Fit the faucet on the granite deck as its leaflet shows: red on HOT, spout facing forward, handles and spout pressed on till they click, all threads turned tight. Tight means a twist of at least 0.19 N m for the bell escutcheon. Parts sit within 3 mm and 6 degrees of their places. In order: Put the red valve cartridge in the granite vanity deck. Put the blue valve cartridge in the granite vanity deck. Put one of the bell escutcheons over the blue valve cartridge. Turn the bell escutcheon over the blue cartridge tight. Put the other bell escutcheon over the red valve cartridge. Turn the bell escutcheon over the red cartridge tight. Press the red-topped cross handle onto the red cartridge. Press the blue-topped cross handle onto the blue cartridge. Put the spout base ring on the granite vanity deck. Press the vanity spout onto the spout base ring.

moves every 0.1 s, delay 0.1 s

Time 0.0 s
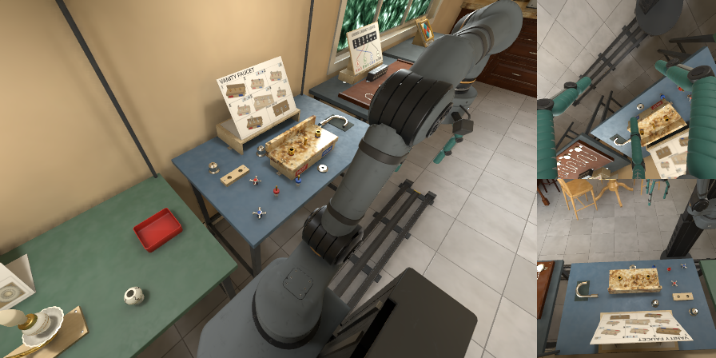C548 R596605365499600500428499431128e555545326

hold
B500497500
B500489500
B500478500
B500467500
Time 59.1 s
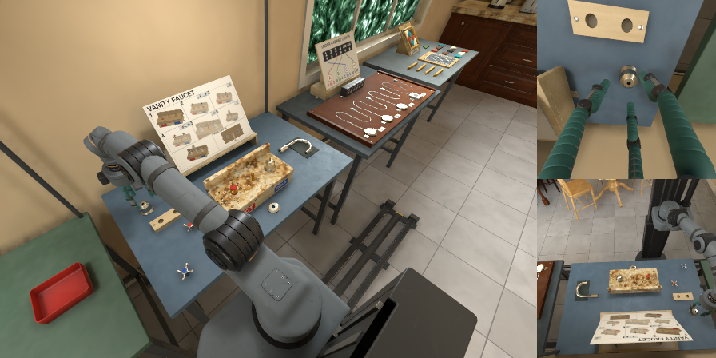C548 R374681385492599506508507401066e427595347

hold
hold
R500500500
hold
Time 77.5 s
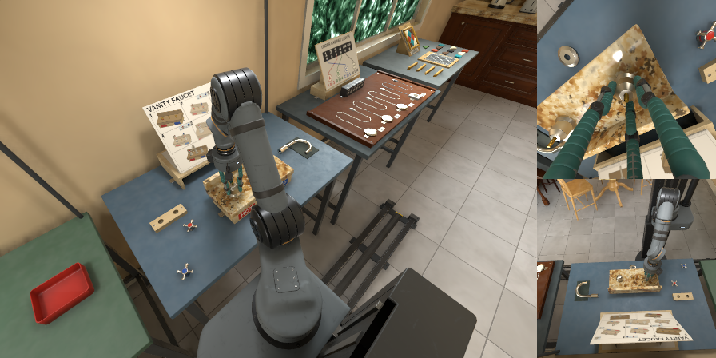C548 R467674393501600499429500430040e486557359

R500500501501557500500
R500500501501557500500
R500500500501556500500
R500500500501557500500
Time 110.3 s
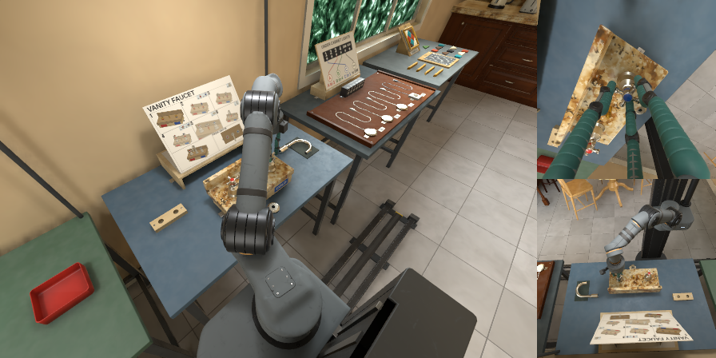C548 R503663432501600500589500546042e498576376

R500510500
R500511500
R500510500
R500509500
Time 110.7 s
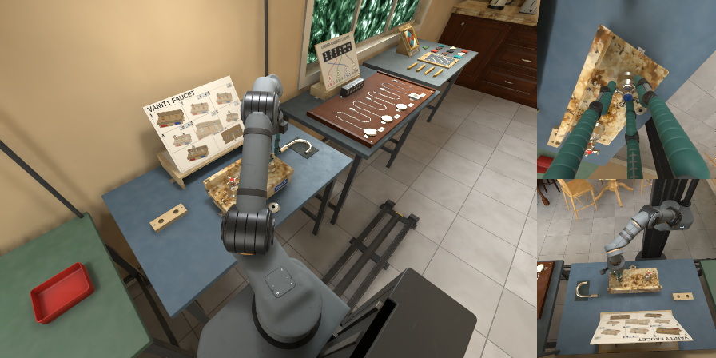C548 R503664433500600500589500546042e498576376

R500506500
R500504500
R500501500
R500499500
R500497500
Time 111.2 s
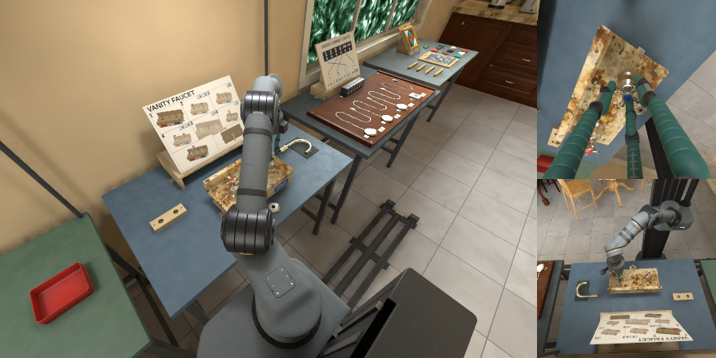C548 R503663432500600500589500546042e498576375

R500496500
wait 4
R500499499500500500500
hold
hold
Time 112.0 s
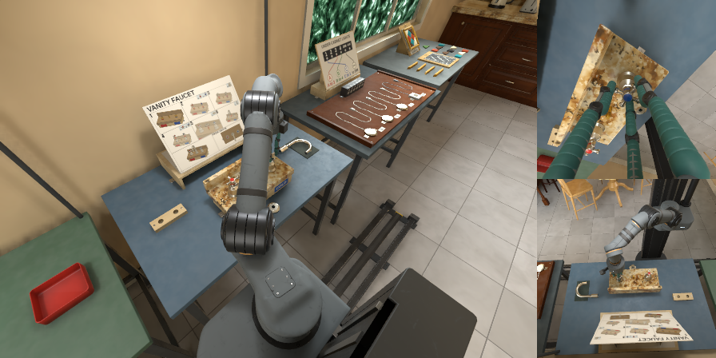C548 R503664432500600499589500546042e498576375

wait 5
R500500500500500500530
hold
hold
hold
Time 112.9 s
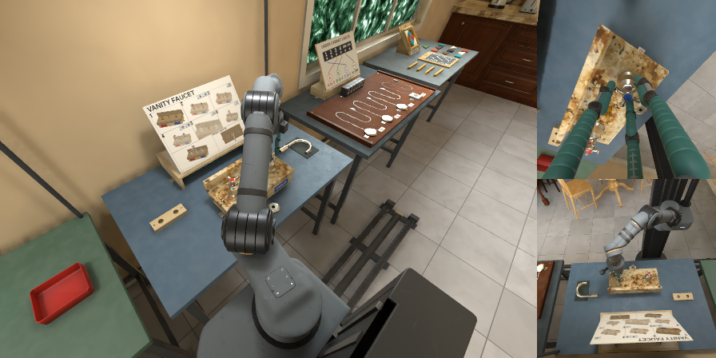C548 R503663432500600499589500546047e498576376

hold
hold
hold
hold
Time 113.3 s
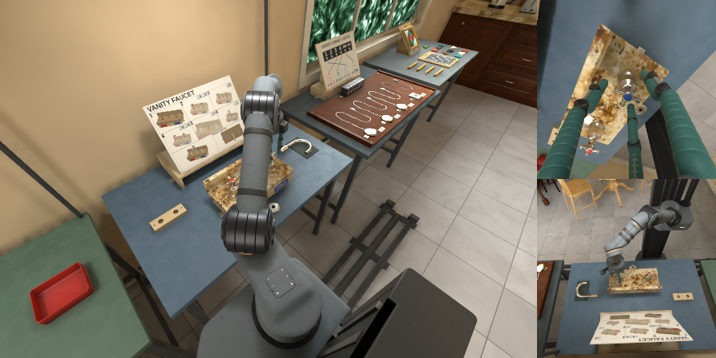C548 R503663432500600499589500546072e498576376

R500498499
R500490498501499500500
R501482494501497500500
R502479481500491500500
R503482467499485499500
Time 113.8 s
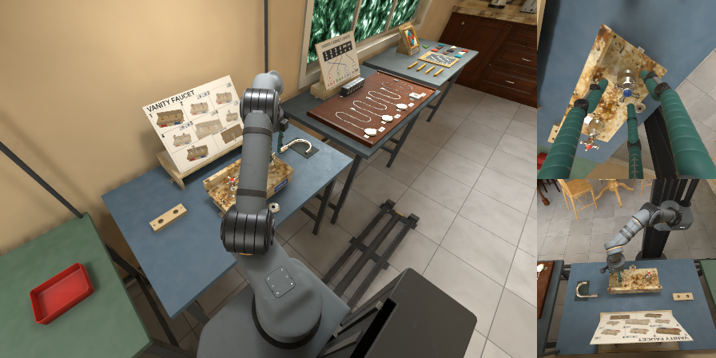C548 R503659431500600501588500548072e498573373

R503491456499483499500
R504502450499481500500
R504512450499481500500
R504518453499481500500
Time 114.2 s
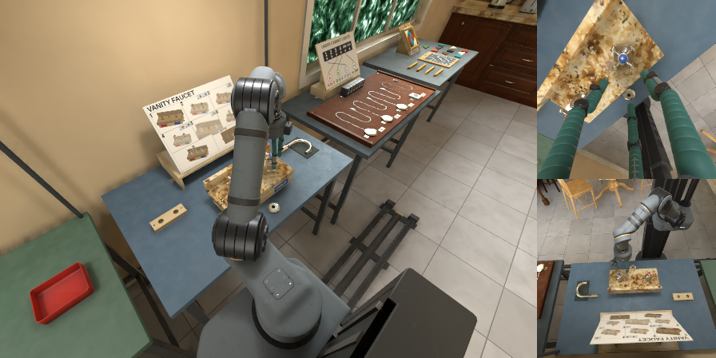C548 R505655413500600501573499569072e496560359

R504526456498481499500
R504533462498481499500
R502539471499481500500
R502541479499482500500
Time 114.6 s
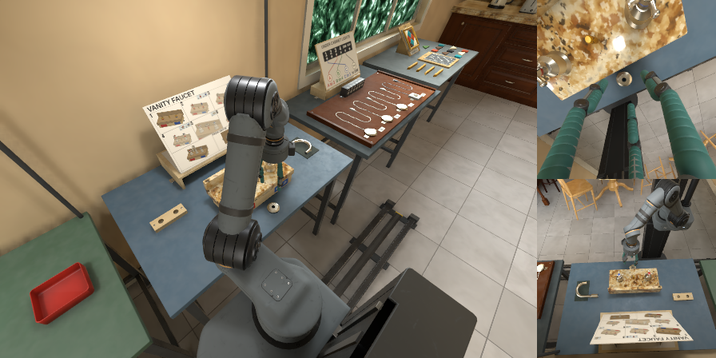C548 R507667394500600501549499587072e495556349

R501538487499485499500
R500532494500489499500
R500522498500494500500
R500513499
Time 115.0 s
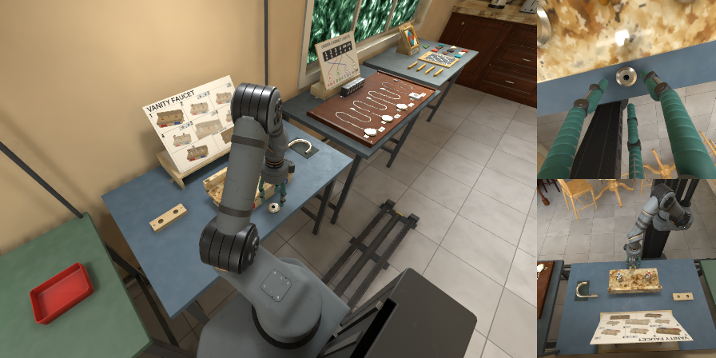C548 R507683387501600500528500596072e497562354

R501506500500500500500
hold
R500500500
hold
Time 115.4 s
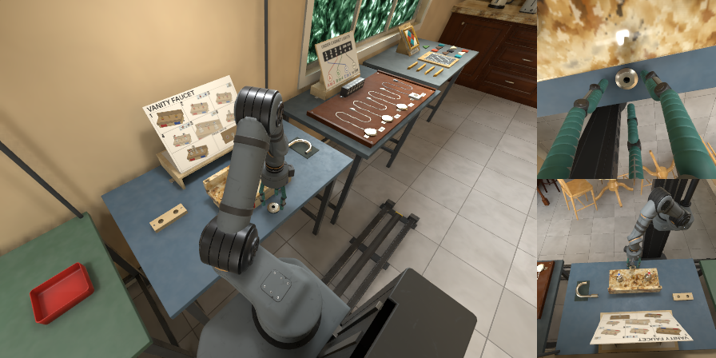C548 R507687387500600500526500596072e498565356

hold
R500507501
R499514502
R498519501
R499522501
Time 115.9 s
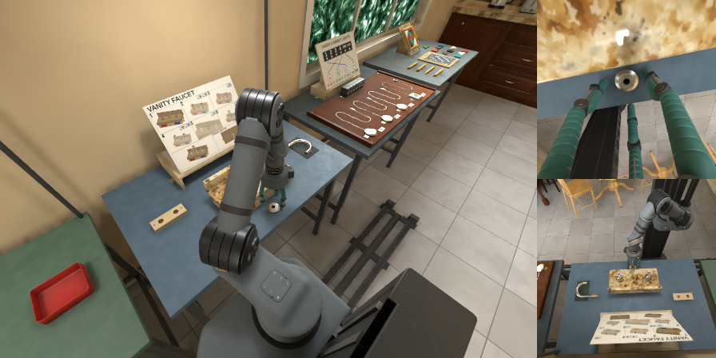C548 R507690387500600500526500596072e498567358

R500517500
R500510500
R500504500
hold
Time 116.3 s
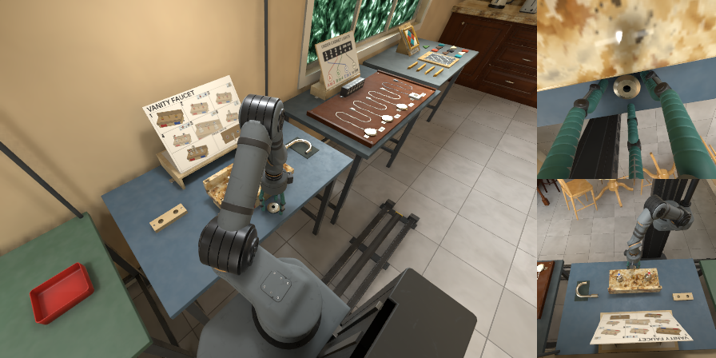C548 R507697387500600500526500596072e499572361

R500500500
hold
hold
R500500500500500500471
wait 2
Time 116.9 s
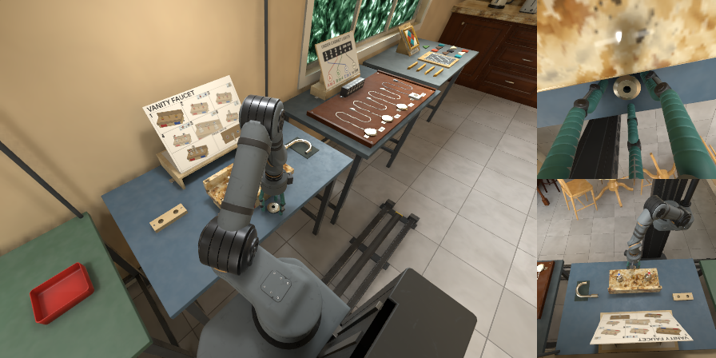C548 R507698388500600500526500596071e499572361

hold
hold
hold
hold
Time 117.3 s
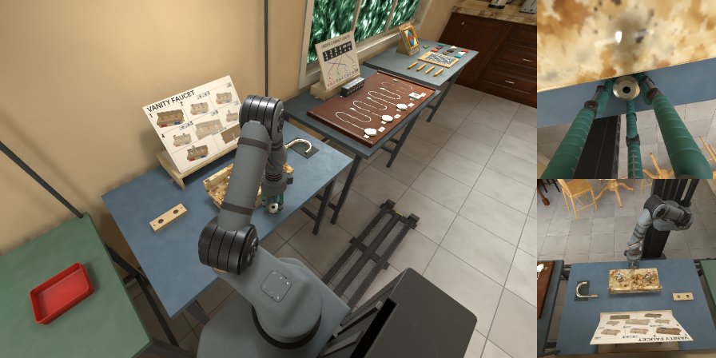C548 R507698388500600500527500596052e499572361

hold
hold
hold
R500496500
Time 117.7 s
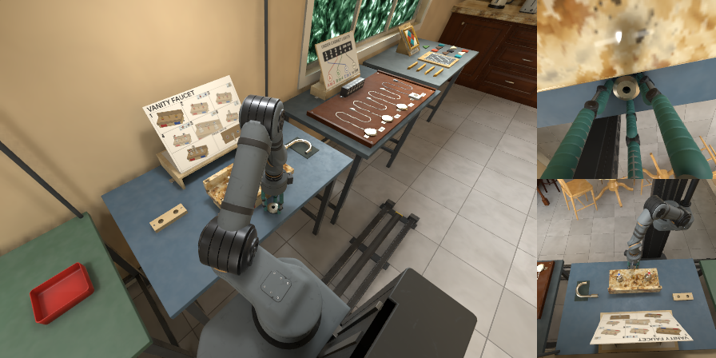C548 R507698388500600500526500596052e499572361

R500488500
R500475500
R500461500
R498453502
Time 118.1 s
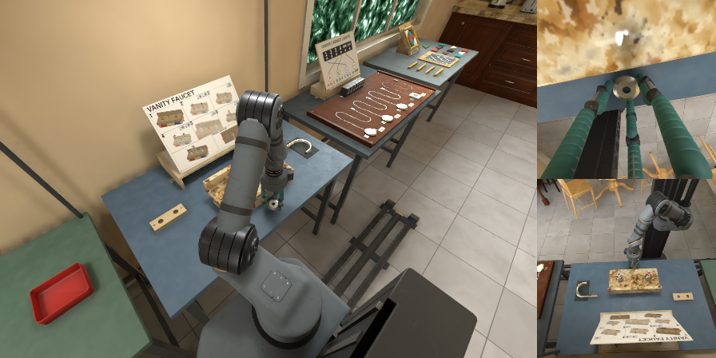C548 R507690387500600500526499596052e498568358

R495449505
R488453513
R479461523
R472473531
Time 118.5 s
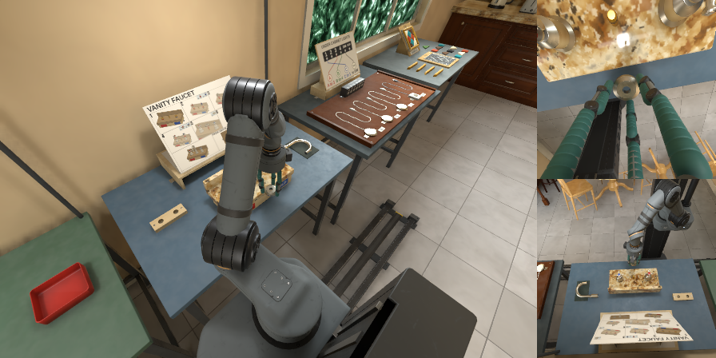C548 R503669392500600500526500596052e494557349

R467485537
R467494536
R472500530
R480504521
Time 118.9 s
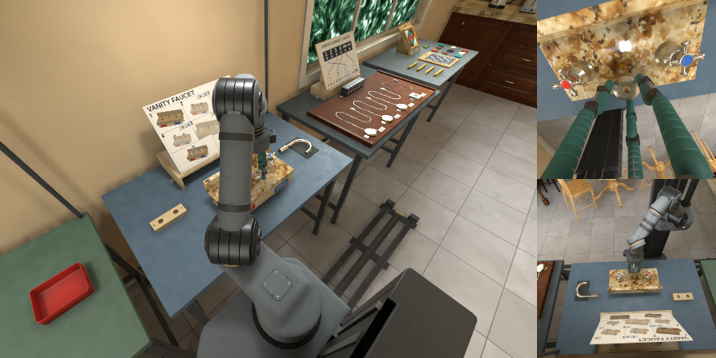C548 R489663406501600499526501596052e487559355

R488506513
R495506507
hold
R500500500
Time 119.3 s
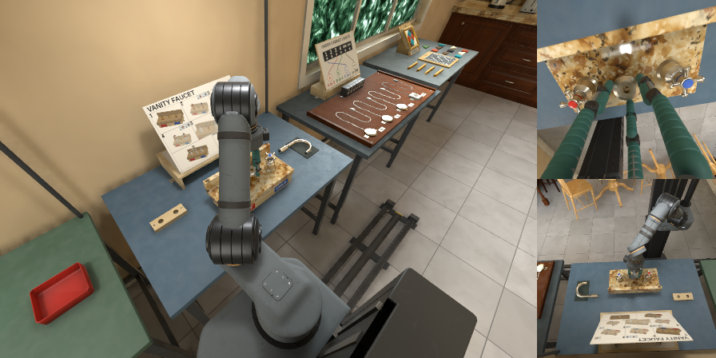C548 R485666411500600500526500596052e485564360

hold
hold
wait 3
R500500500
R501501500
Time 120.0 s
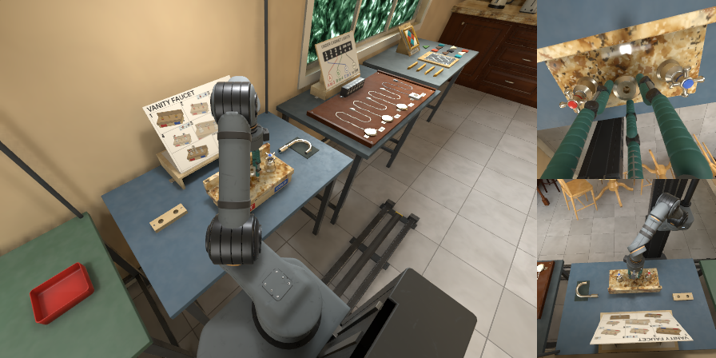C548 R485666411500600500526500596052e485563360

R501502500
R501504500
R500505500
R499505500
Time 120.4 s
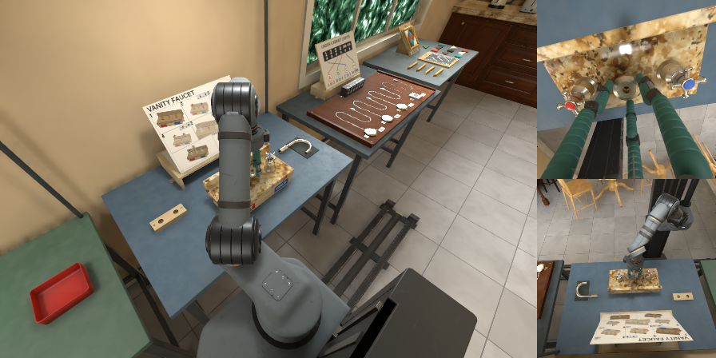C548 R485667411500600500526500596052e485564360

R500505500
R500505500
R500505499
R500505499
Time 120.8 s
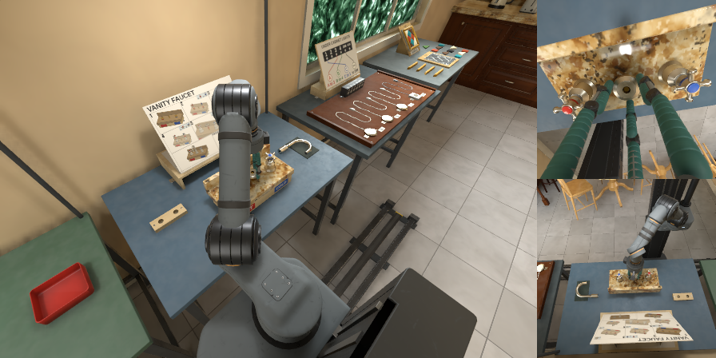C548 R485670411500600500526500596052e485565361

R500505500
R500505500
R500505500
R500505500
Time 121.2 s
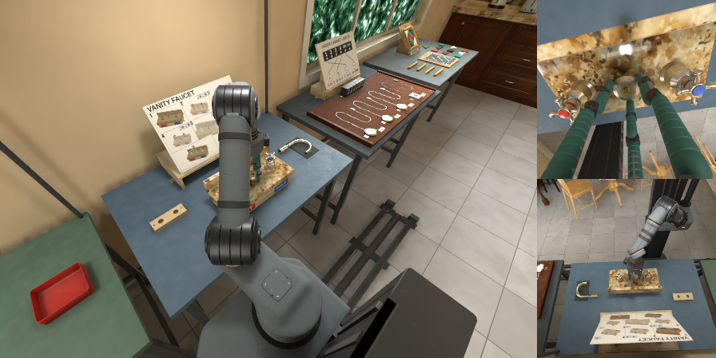C548 R485672411500600500526500596052e485566362

R500505500
R500505500
R500504500
R500504500
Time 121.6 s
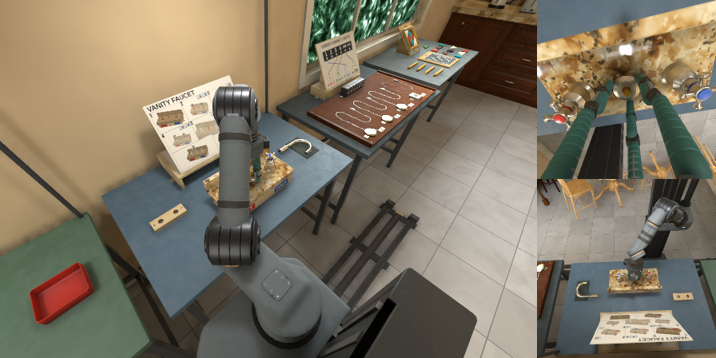C548 R485675411500600500526500596052e485567363

R500505500
R500505500
R500505500
R500505500
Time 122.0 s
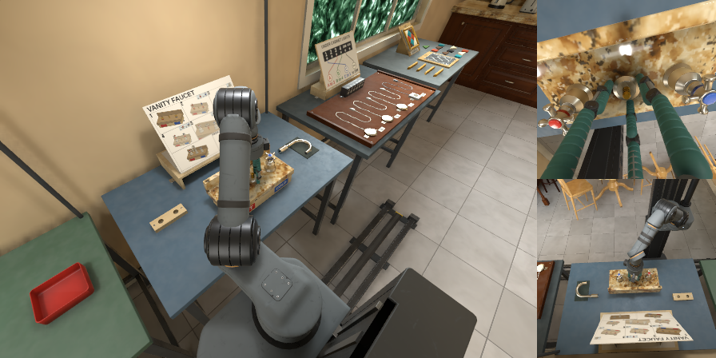C548 R485677411500600500526500596052e485569364

R500504500
hold
hold
R500500500
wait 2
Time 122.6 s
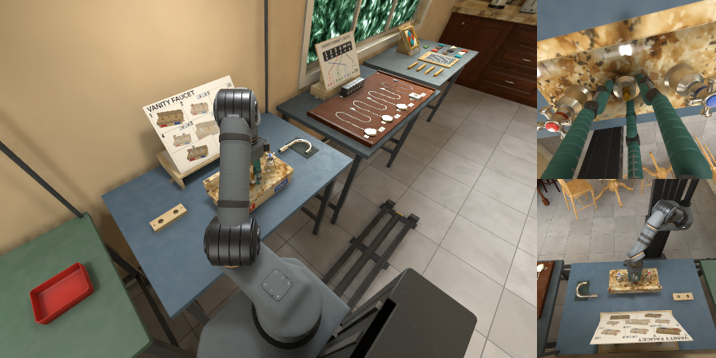C548 R485678411500600500526500596052e484569364

hold
R500500500500500500511
hold
hold
hold
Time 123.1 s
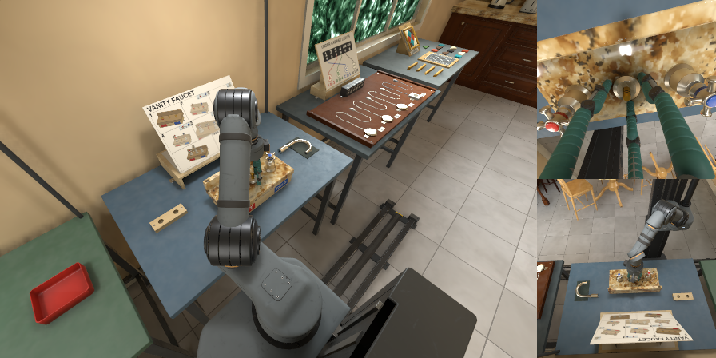C548 R485678411500600500526500596063e484569364

R500497500
R500491500
R500480502
R500466505
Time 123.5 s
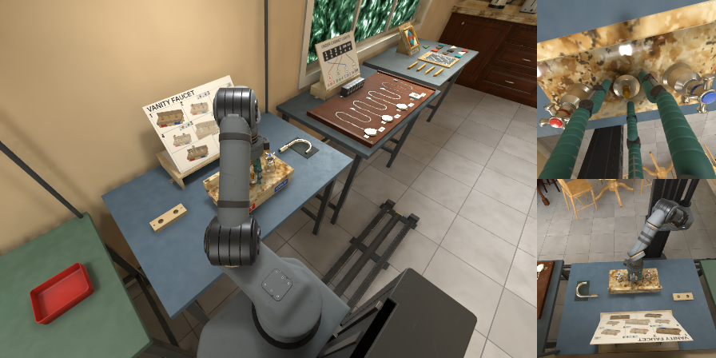C548 R485675411500600500526500596063e485568363

R501461508500494500500
R501468510500480500500
R501478511499467500500
R501484511499458500500
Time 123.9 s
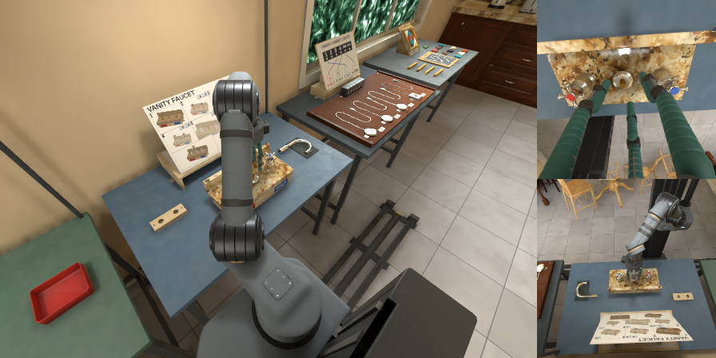C548 R485660415500600501506499600063e486563361

R502488512499454500500
R501490512500453500500
R501492513500453500500
R501493514500453500500
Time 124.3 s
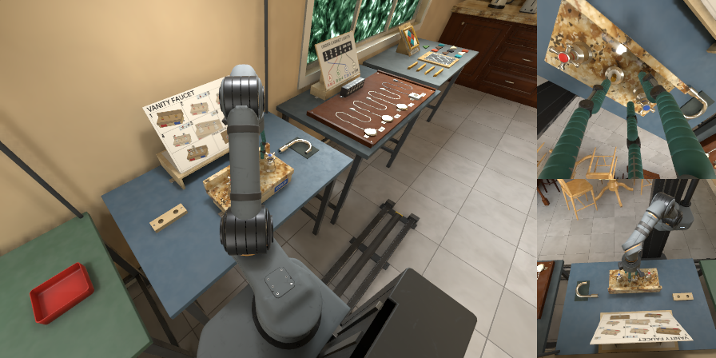C548 R486655420500600500440500580063e488562364

R501495515499453500500
R502497515499453500500
R502499516500452500500
R501499516500452500500
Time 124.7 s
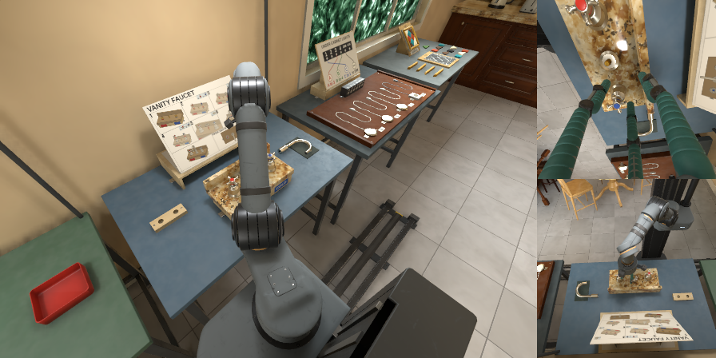C548 R486653427500600500402500520063e492565370

R501499516500453500500
R502501516500453500500
R502502516500453500500
R501502516500453500500
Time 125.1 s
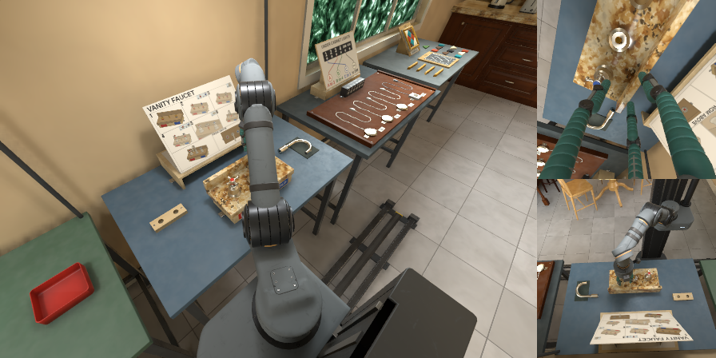C548 R487653434500600500414500449063e495570376

R501502516500453500500
R501504515501453500500
R501506515501458500500
R501508514502469500500
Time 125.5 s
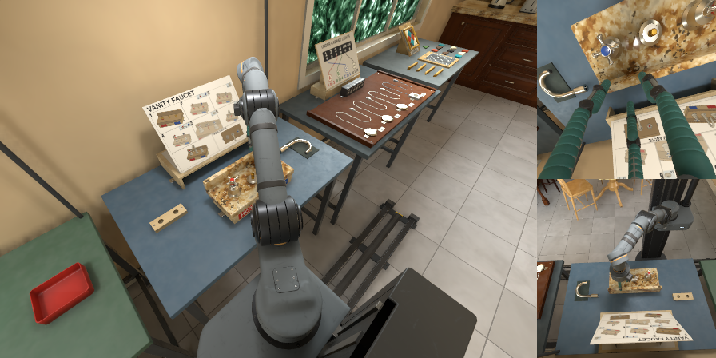C548 R487654441500600500469500405063e497578382

R501511513503480500500
R500511509503491500500
R501510504
hold
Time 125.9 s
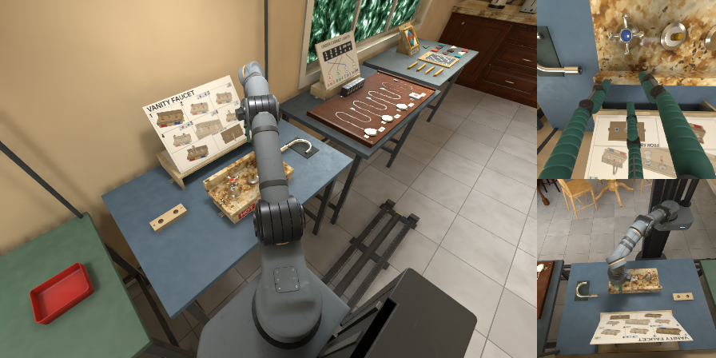C548 R488659445500600504494504400063e498584385

hold
hold
hold
B500498500
B500492500
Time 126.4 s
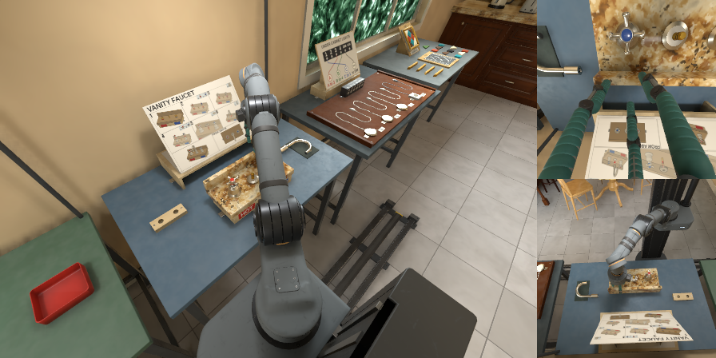C548 R488659445500600504493504400063e498583385

B500481500
B500470500
B500460500
B500451500
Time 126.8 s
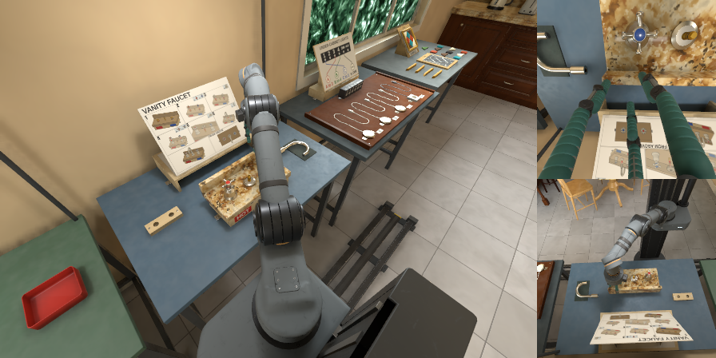C548 R488659446500600504493504400063e498583385

B500445500
B500440500
B500437500
B500435500
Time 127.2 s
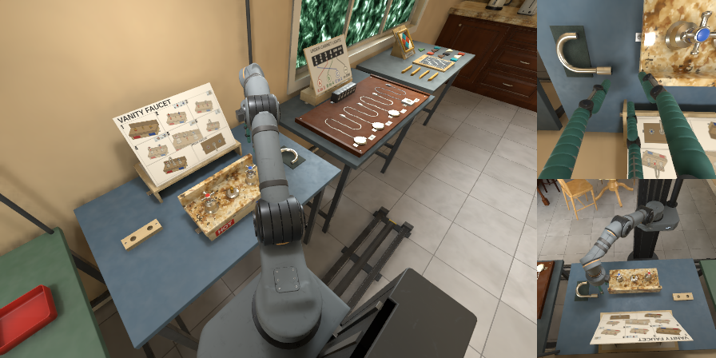C548 R488659445500600504493504400063e498583385

B500436500
B500439500
R499500500 B500444500
B500450500
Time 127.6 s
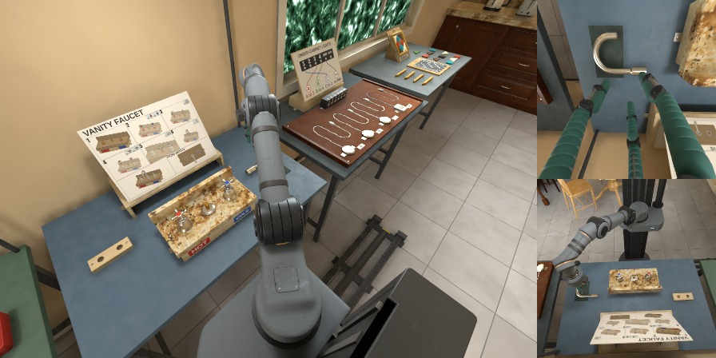C548 R488659445500600504493504400063e498583384

B500458500
B500467500
B500478500
B500488500
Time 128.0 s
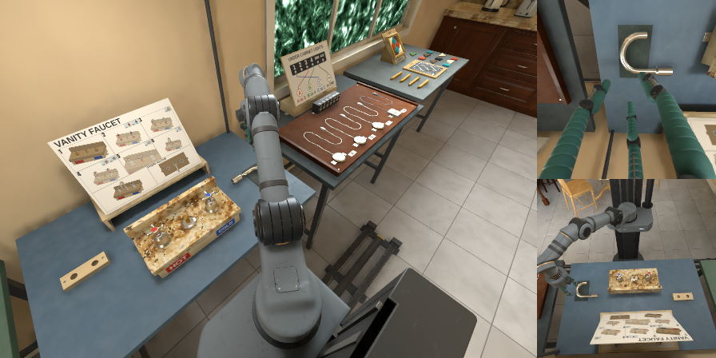C548 R487660445499600504493504400063e497584384

hold
hold
hold
hold
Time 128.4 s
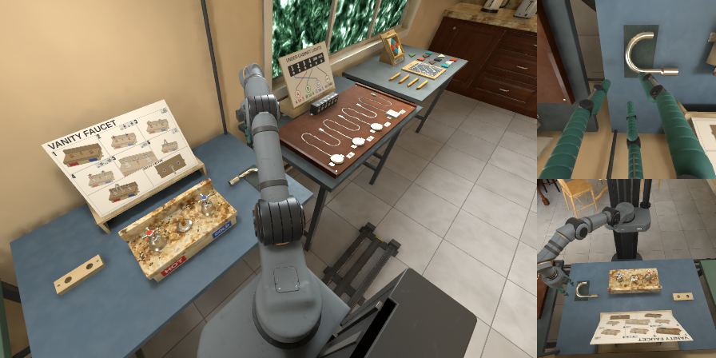C548 R488659446500600504493504400063e498584385

hold
hold
hold
R499506499499500500500
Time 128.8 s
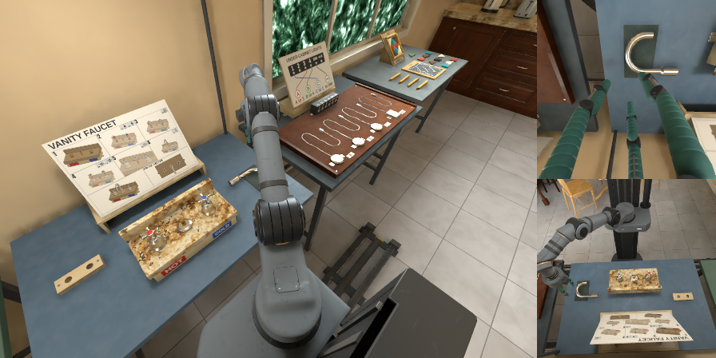C548 R488659446500600504493504400063e498584385

R499515498498499500500
R499527498498498500500
R498536497498498500500
R497542496498498500500
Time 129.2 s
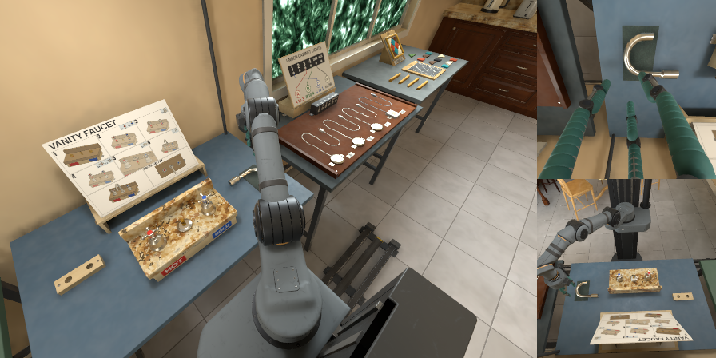C548 R487666445500600502495502400063e497587386

R496545496499498500500
R497542497500498500500
R498536499501498500500
R499529500
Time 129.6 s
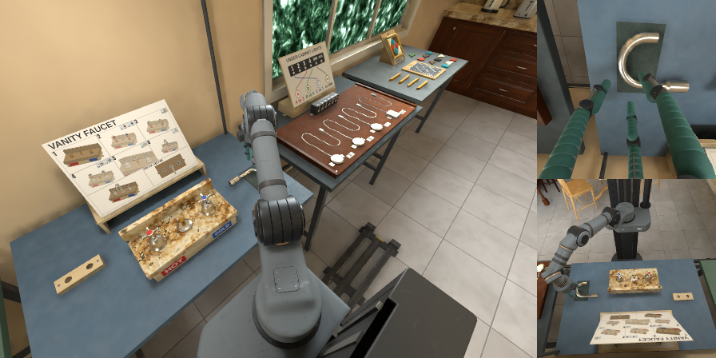C548 R486685443500600499498499400063e496594388

R499523500501499500500
R500516500
R500509500
R500504501
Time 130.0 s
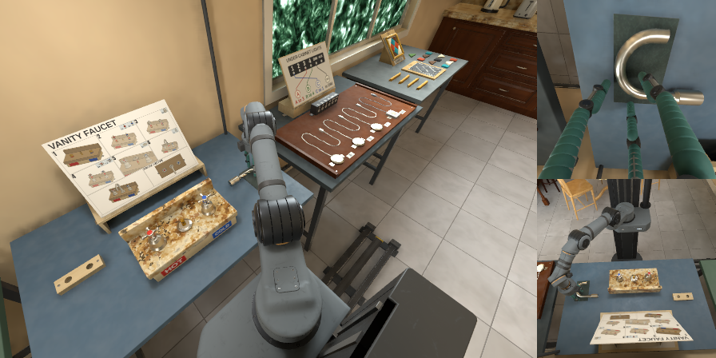C548 R486696443500600500499500400063e496599390

hold
R500500500
hold
hold
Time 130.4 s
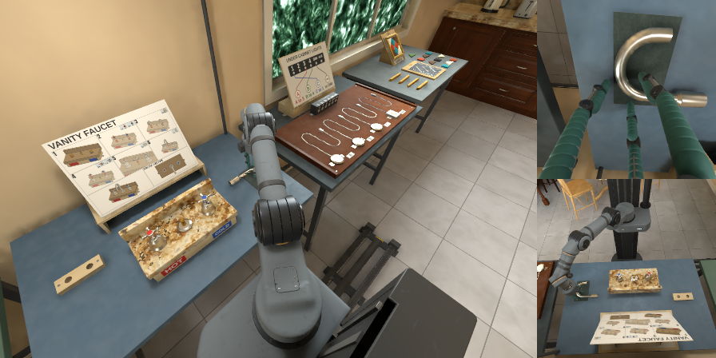C548 R486697443500600500499500400063e496600390

R500500500500500500460
R500500500500500500460
R500500500500500500460
R500500500500500500460
